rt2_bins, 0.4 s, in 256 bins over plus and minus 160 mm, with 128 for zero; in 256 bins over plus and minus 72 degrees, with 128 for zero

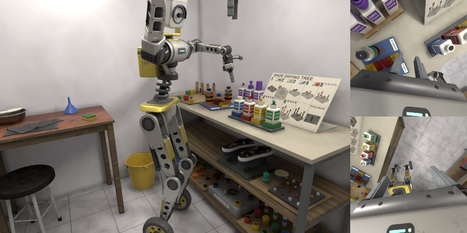R 407 -225 1345, 0 0 -100, 0 -100 0, 110. L 333 400 999, 25 1 -97, 7 -100 0, 30. Base. Camera 542 -1181 1231, -36 88 -30, 93 37 -4

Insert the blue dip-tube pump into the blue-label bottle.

0 128 128 128 128 128 128 0 89 192 125 127 134 128 185 128 128 128
